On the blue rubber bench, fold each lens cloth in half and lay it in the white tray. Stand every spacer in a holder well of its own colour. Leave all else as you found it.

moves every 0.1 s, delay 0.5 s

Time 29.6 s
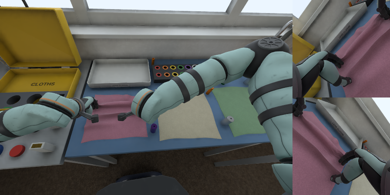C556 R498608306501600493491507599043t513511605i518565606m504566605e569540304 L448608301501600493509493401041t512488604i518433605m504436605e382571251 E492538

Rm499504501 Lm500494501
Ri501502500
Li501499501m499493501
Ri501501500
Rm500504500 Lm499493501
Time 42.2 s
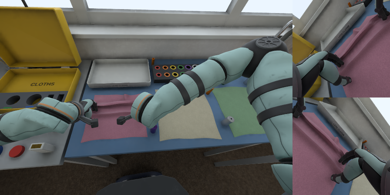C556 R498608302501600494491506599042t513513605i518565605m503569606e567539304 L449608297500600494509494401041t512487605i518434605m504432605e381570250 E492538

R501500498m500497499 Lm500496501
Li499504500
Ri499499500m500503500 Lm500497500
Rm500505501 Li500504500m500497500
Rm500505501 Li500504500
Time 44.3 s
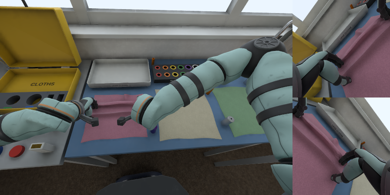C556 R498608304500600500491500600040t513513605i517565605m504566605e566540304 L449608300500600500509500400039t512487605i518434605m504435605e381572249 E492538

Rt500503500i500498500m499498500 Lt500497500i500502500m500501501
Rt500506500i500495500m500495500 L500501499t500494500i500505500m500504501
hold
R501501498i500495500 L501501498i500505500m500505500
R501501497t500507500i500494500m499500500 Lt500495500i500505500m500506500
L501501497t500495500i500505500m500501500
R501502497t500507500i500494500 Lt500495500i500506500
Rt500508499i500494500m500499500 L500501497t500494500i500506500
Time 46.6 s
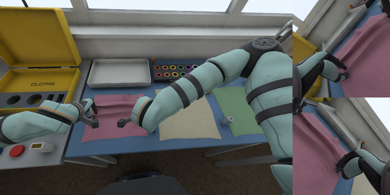C556 R498609303500600500491500600001t512535601i517545604m504551602e566540304 L449609299500600500509500400016t513474604i518456606m504435605e381572249 E492538

Rt502490507i501506504m500500503 Lm500503499
Ri501503502 Lt508476486i496525485m500504499
Rt504496504m500498502 Lt509476486i496525485m500506499
Rt504499502m500497501
Rt503500502m500497501 Lm500508498
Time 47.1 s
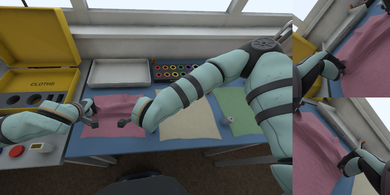C556 R498609303500600500491500600000t510546598i517534601m503550602e566540304 L449609299500600500509500400000t509461600i518458605m504446602e381572249 E492538

Rt503501501m500496500 Lt510477486
Ri500499500m500495500
Rt504508497i499495498m500495498
Rt506522490i497486493m501491496 Lm500509497
Rt508533480i496478487m501486493 Lt510477486
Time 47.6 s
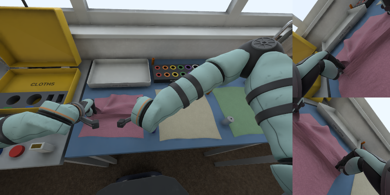C556 R498609303500600500491500600000t509540603i518539604m503549605e566540304 L449609299500600499509499400000t507457599i518462604m504444604e381572249 E492538

Rt508532480i496479487
hold
hold
hold
hold
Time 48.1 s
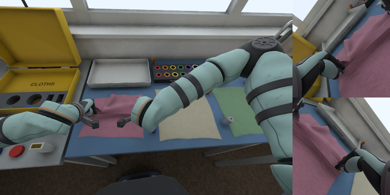C556 R498609303500600500491500600000t510544603i518538604m503548605e566540304 L449609299500600499509499400000t507457600i518462604m503444604e381572249 E492538

Rm502486493
hold
hold
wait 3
Rm497485493
hold
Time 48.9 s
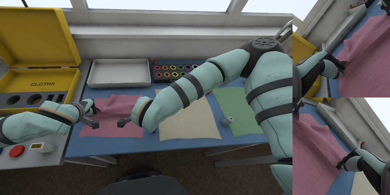C556 R498609303500600500491500600000t511547602i518536603m507549605e566540304 L449609299500600500509500400000t507457600i518463604m503444604e381572249 E492538

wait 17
R499499500500500500500
R499495501501500500500t505518490i498491495m497491495
R499491502t502491501i501512503m497507499
R499489502t501461504i501535504m497523500
R498489501t501456503i502537503m499525500
R498490501i500532501
R498492501t502480499i499515498m499510499
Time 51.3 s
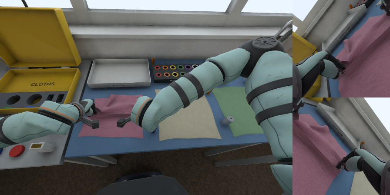C556 R498608303500600501491499600000t511547602i518536603m507550607e566539304 L449609299500600499509499400000t507457600i518463604m503444604e381572249 E492538

R497494500t501492499i498506498
R497497499
R498499499
R499499499
hold
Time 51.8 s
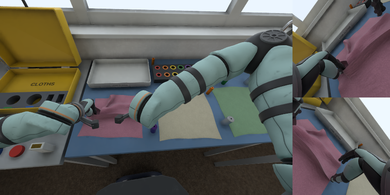C556 R497603304500600501491499600057t512505605i519574606m504575606e566535304 L449609299500600499509499400000t507457600i518463604m503444604e381572249 E492538

hold
R499500498t500501499i500496500m500498499
R497501497t500507499i500491500m500492499
R496501497t500511500i500487500m500488500
R496501496t500512500i500493500m500488500
R496502496t501510500i500494500m500498500
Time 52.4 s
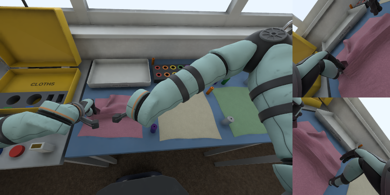C556 R496602304500600501491499600062t512502605i518576605m503577606e565535304 L449609299500600499509499400000t506457600i518463604m503444604e381572249 E492538

R497503496t501500500i500498500m500499500
R498504497500500501500t500502500i500497500m500498500
R499505498t500511498i500492499m500493499
R500505499t500501500i500499500m500498500
R501505499t500507499i500495499m500497499
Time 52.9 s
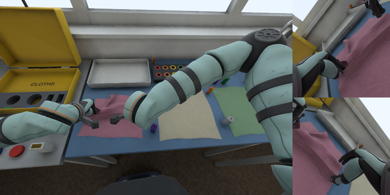C556 R494604303500600501491499600040t512513604i517565605m503565605e561536304 L449609299500600499509499400000t506457600i518463603m503444604e381572249 E492538

R501504499t500496501i500503501m500501501
R500503499
R500502500t500496501
hold
R501500499
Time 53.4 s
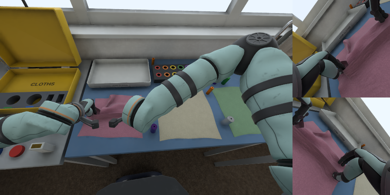C556 R493607302499600501491499600029t513520604i517560605m503562605e561538304 L449609299500600499509499400000t506457600i518463603m503444604e381572249 E492538

hold
Rm500501500
hold
Rt500503500i500496500m500497500
Rt500505500i500494500m500495500
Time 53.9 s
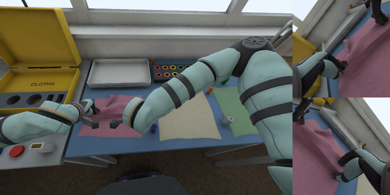C556 R493609302499600501491499600033t513517605i517562606m503562605e560540305 L449609299500600499509499400000t506457600i518464603m503444604e381572249 E492538

Ri500493500
Rt500506500i500493500m500494500
Rt500506500i500493500m500494500
Rt500507500i500493500m500494500 Lt510477486
Rt500502499i500493499m500494499
Ri500493499m500494499
Ri500493500m500494500
Rm500495500
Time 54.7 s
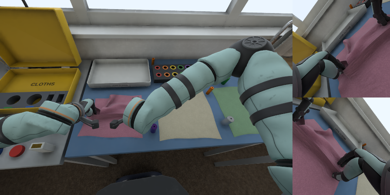C556 R493608302499600501491499600025t513519605i517555606m503557606e560540305 L449609299500600500509500400000t506457600i518464603m503444604e381572249 E492538

Ri500494499m500495500
Ri500493498m500494500
R500499499
Ri500497499m500494500
Rm500493499
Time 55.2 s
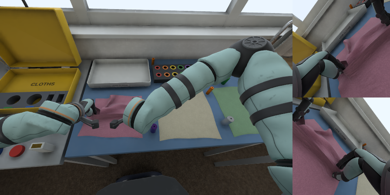C556 R493609302499600501491499600016t513519605i518545606m503548605e560540305 L449609299500600499509499400000t506456600i518464603m503444604e381572249 E492538

Rt500506500i500499500m500498499
Rt500510498i499496498m501497498
Rt500511498i499495498m501498498
Rt500510498
hold
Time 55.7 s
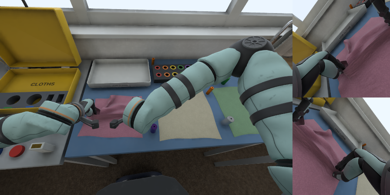C556 R493608303499600501491499600008t513521604i518538604m503543606e560539305 L449609299500600499509499400000t506456600i518464603m503444604e381572249 E492538

Ri500495498
hold
Rm500497499
Rt500509498
R501498500 L500499500
R501497500 L500497500
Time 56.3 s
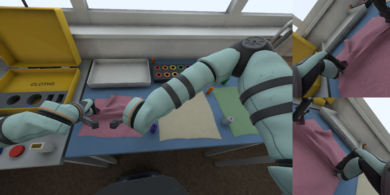C556 R493609302499600501491499600002t513524604i518538604m504540605e560540305 L449609299500600499509499400000t506456600i518464603m503444604e381572249 E492538

R500495500t500510498 L500495500
R500493500m500497499 L501494499
R501492500 L501492499
R502491500 L501490500
R502490501m500496498 L501489500
R501489501t500510497 L500488500
R501488501 L500488500
R502488501 L501488500
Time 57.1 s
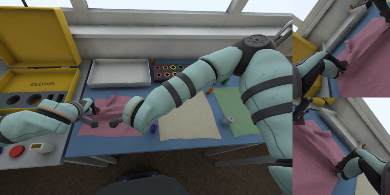C556 R493607303499600501491499600002t513525605i518538604m504540605e561538304 L449607299500600499509499400000t506456599i517465603m503444604e381571250 E492538

R502489501 L501488500501500500500
R502490501499500500500 L501488500
R501490500 L500490499
R501491500 L500491499
R501494500 L500493500
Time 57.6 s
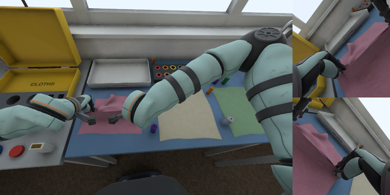C556 R493601304499600501491499600002t513525605i518538604m503539605e563534304 L449602299500600499509499400000t506456599i517465603m503444604e381567251 E492538

R501495500 L501495499
hold
hold
hold
R501497499 L500496500
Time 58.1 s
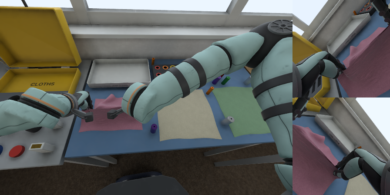C556 R494597304499600500491500600002t514525605i518538604m503539605e564531303 L449597300500600500509500400000t506456599i517465603m503444604e380564252 E492538

R502494500 L500493500
R502491500 L501491500
R501489500 L501489500
R501487501 L500486501
R502484502 L500484502
R502483503 L501483502
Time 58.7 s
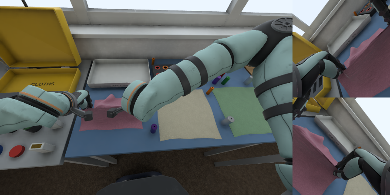C556 R494595305499600500491500600002t514525605i518538604m503539605e565529303 L449596300500600500509500400000t506456599i517465603m503444604e380562253 E492538

R502483504 L501483503
R502483504 L500483504e503494505
R502483505 L500483505e503495505
R502484506 L501483505e503494505
R502484507 L501484505
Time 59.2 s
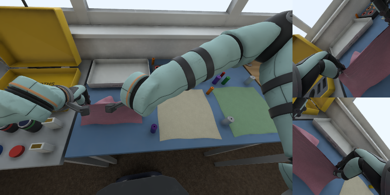C556 R494589306499600500491500600002t514525605i518538604m503539605e566525301 L449589301500600500509500400000t506456599i517464603m503444604e380557254 E492538

R502486506 L501485505
R503488506 L501487505
R503490505 L501490505
R502492505 L501491504
R502493504 L500493503
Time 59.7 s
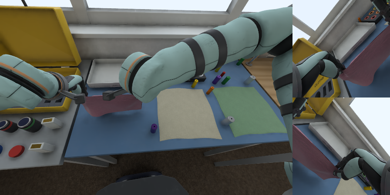C556 R494580309499600500491500600002t514525605i518538604m503539605e569520300 L449581304500600500509500400000t506456599i517464603m503444604e382552257 E492538

R502494502 L500495502
L501496500
hold
L500498499
hold
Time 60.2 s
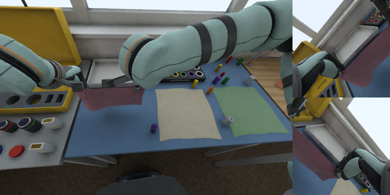C556 R495575312499600500491500600002t514525605i518538604m503539605e571519299 L449576307500600500509500400000t506456599i517464603m503444604e383550259 E492538

hold
hold
hold
hold
hold
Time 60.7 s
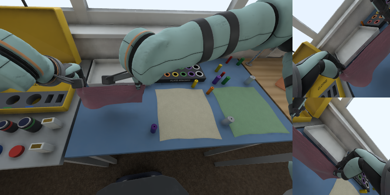C556 R495575313499600500491500600002t514525605i518538604m503539605e571518299 L449575307500600500509500400000t506456599i517464603m503444604e383549259 E492538

hold
hold
R501499502 L500499501
R501500504 L500500504
R502501507 L500500507
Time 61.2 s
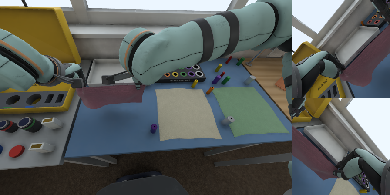C556 R495575313499600500491500600002t514525605i518538604m503539605e571518299 L449575307500600500509500400000t506456599i517464603m503444604e383549259 E492538

R502501509 L500500509
R502501512 L501501510
R502502514 L501502512
R502502516 L500502516
R501503518 L500502518
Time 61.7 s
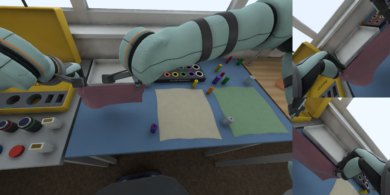C556 R495575314499600500491500600002t514525605i518538604m503539605e571520299 L449575309500600500509500400000t506456599i517464603m503444604e384550260 E492538

R501503520 L501503519
R502503521 L501503519e510514508
R502503521 L500503519
R502503521 L500504520
R501504521 L500504520
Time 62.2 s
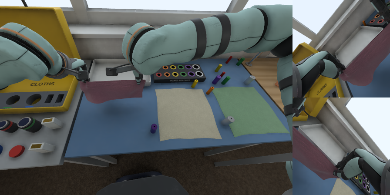C556 R495576322499600500491500600002t514525605i518538604m503539605e572523300 L449577316500600500509500400000t506456599i517464603m503444604e386553263 E492538

R501505521 L500505520
R501505521 L499506520
R500506521 L499506519
R500507520 L498506519
R500507520 L498507519
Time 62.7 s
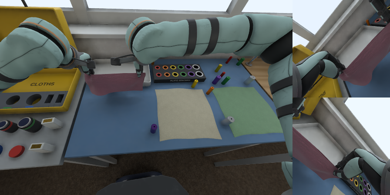C556 R495579334499600499491500600002t514525605i518538604m503539605e572528301 L449579328500600500509500400000t506456599i517464603m503444604e391558267 E492538

R500508519 L498508518
R500509519 L499508518
R500510519501501500500 L498509518
R500511518 L498510517
R500511517 L499511516
